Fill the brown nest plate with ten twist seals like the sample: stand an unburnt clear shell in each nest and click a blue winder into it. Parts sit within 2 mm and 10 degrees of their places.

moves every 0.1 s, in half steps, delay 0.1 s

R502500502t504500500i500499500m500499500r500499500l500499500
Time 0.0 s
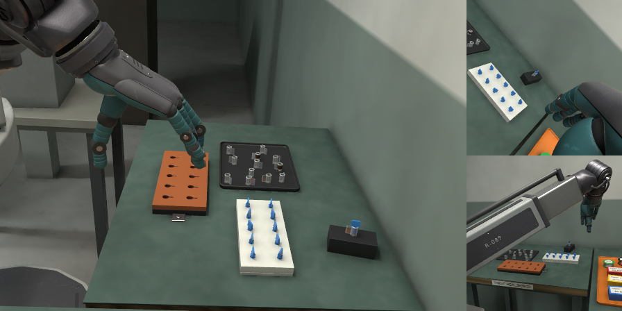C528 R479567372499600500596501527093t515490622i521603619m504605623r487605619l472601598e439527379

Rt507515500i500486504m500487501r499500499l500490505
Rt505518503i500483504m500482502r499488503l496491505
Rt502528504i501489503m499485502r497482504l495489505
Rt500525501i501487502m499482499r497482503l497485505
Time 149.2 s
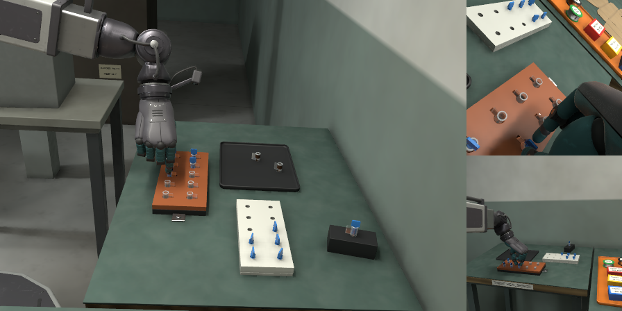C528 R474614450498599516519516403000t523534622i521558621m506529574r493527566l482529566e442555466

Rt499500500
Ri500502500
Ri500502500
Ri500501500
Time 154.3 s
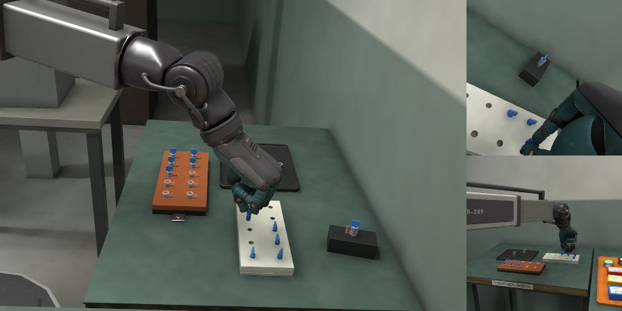C528 R513605403491600502596509473000t522539622i521556621m506529574r493527566l482529566e466549415

R445496593500566502500
R443498595500568502500
R442502597500568502500
R444504597500570502500
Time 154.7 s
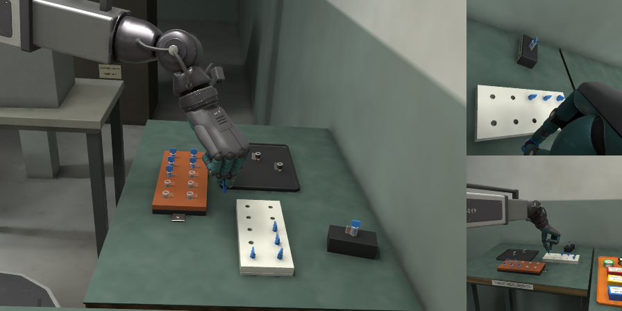C528 R502603422493600506573509433000t522539622i521556621m506529574r493527566l482529566e458547439

R447508596500568502500
R450512588500562502500
R457514575500554502500
R471514553500538502500
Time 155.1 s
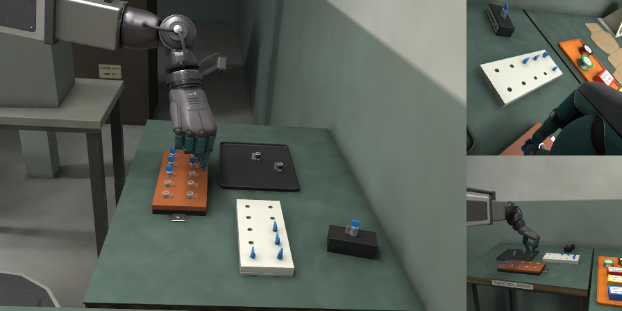C528 R490604442498600508533508406000t522539622i521556621m506529574r493527566l482529566e454548462

R483512533501524504500
R493508517501512504500
R499504506
hold
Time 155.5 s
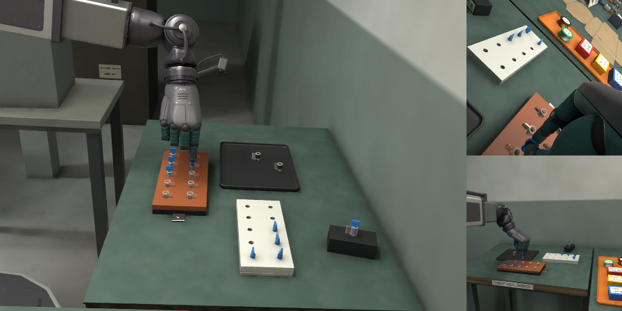C528 R486606450499600508513508401000t522539622i521556621m506529574r493527566l482529566e454550471

hold
R500510502499508496500
R499520504495514493500
R500520502495510495500
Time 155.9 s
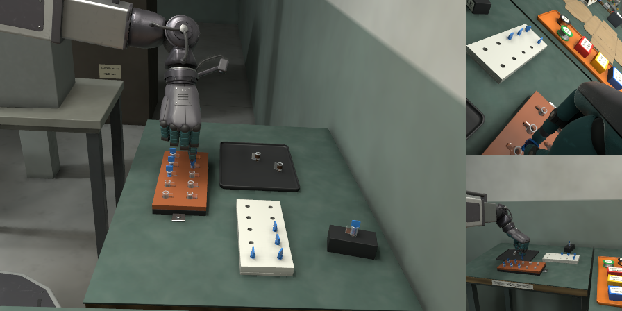C528 R486607450500600507511507401000t522539622i521556621m506529574r493527566l482529566e454551471

R500514500
R500514500500502500500
R502514498
R502516498
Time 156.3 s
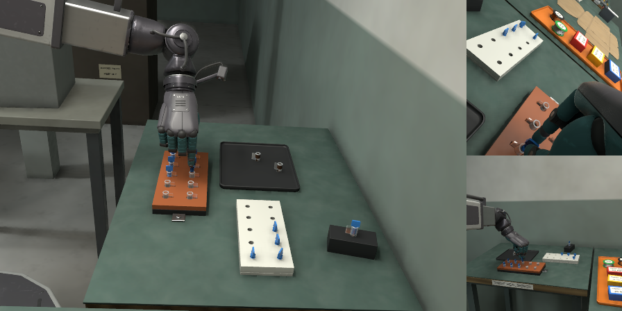C528 R485611451502600505506505400000t522539622i521556621m506529574r493527566l482529566e454555473

R500514500
R500512500
R502508500
hold
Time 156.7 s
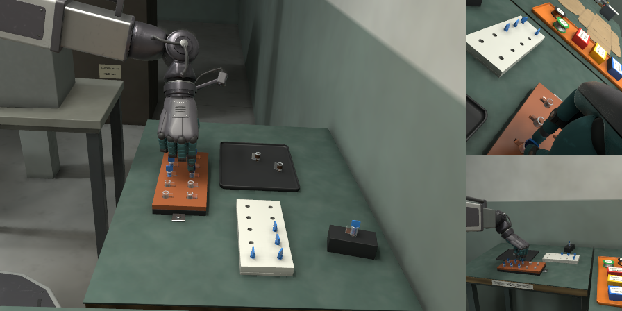C528 R486614451502600505506505400000t522539622i521556621m506529574r493527566l482529566e454557473

R500502500
hold
hold
Rt500497500i500502500
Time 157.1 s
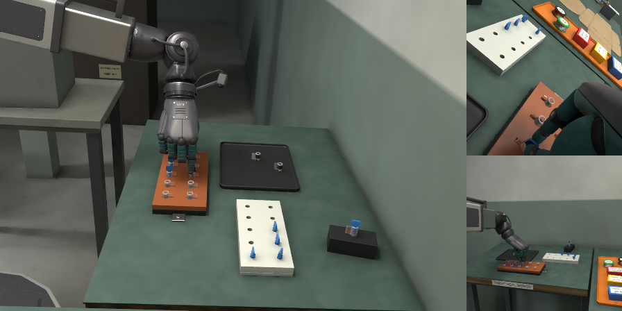C528 R485614451502600505506505400000t522539622i521556621m506529574r493527566l482529566e454557473

hold
hold
Rt500497500i500502500
hold
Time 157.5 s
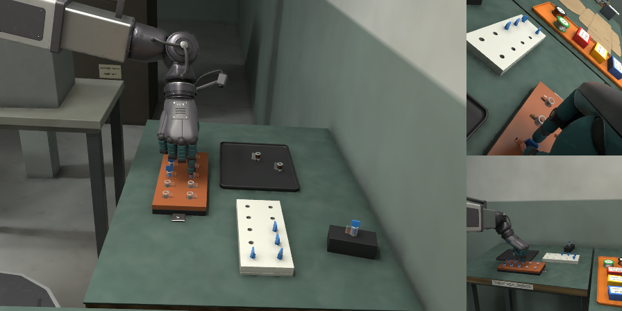C528 R485614451502600505506505400000t521535622i521559622m506529574r493527566l482529566e454557473

Ri500502500
Ri500502500
hold
Ri500499500
Ri500499500
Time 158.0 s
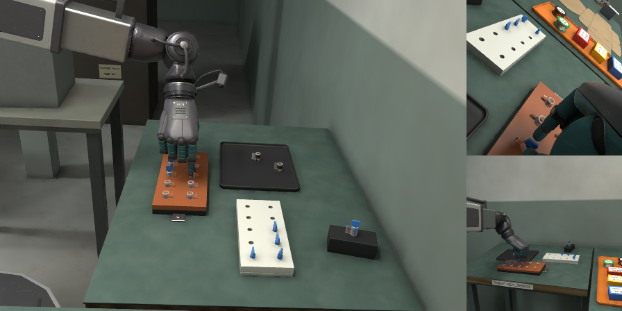C528 R485614451502600505506505400000t521534622i521561622m506529574r493527566l482529566e454557473

hold
Ri500499500
R502498498
R502490498
R502480498500498500500i500502500
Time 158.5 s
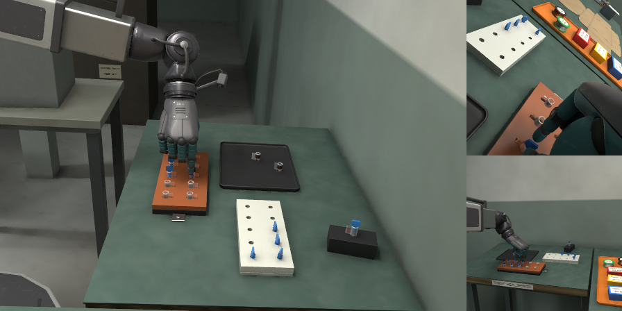C528 R486614451502600505506505400000t521534622i521559622m506529574r493527566l482529566e454557473

R508478491500492500500
R518482481500482500500
R536488464500462500500
R549492448502444500500
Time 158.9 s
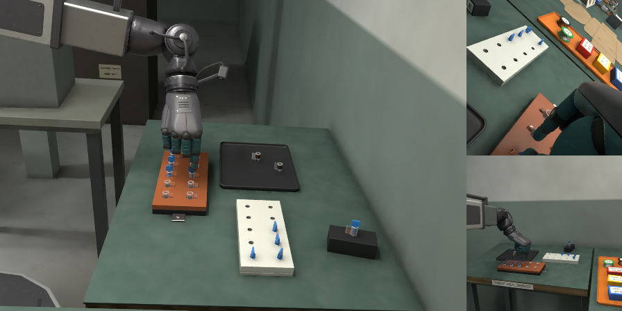C528 R488610448502600505516505401000t521534622i521561622m506529574r493527566l482529566e454554471

R559492436502432500500
R565494429500426500500
R567496428500424500500
R569496428500424500500
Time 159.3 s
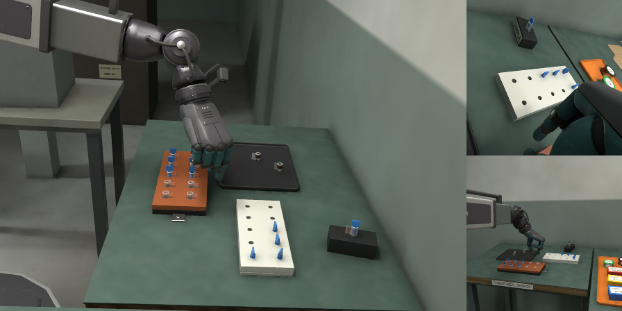C528 R500609434496600506561507421000t521534622i521561622m506529574r493527566l482529566e457552455

R569498430500424498500
R569500430500424498500
R571504430500424500500
R570506432500426500500
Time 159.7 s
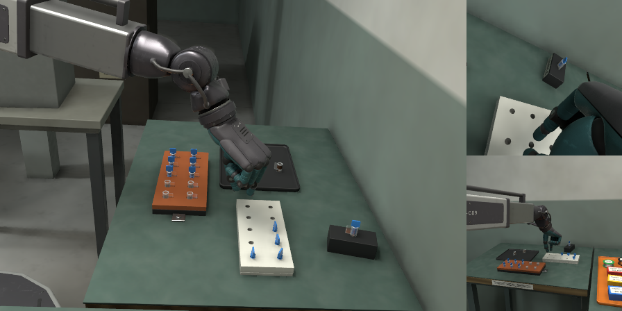C528 R514608419492600504594509466000t521534622i521561622m506529574r493527566l482529566e465552432

R563514439500432500500
R553518447498440498500
R538518463500456498500
R523514478500474500500
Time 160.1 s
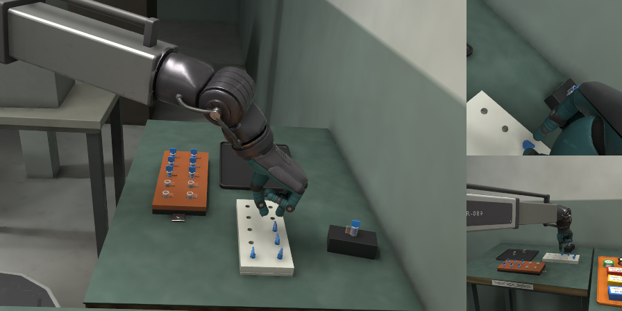C528 R526611407490600499599510512000t521534622i521561622m506529574r493527566l482529566e479554411

R512508490500488500500
hold
hold
hold
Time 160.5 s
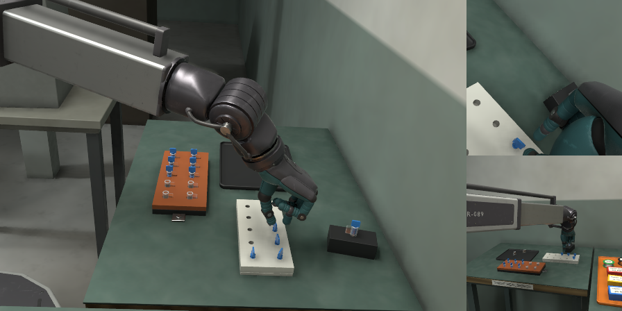C528 R528613405490600498597510520000t521534622i521561622m506529574r493527566l482529566e484556406

R498512508
R497520516500502500500
R499520514
R500514508
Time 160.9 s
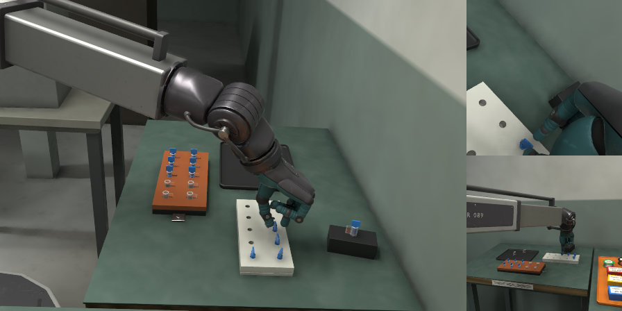C528 R528616407491600498598510520000t521534622i521561622m506529574r493527566l482529566e483558407

R502510502
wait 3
Rt500501501i500497500
hold
hold
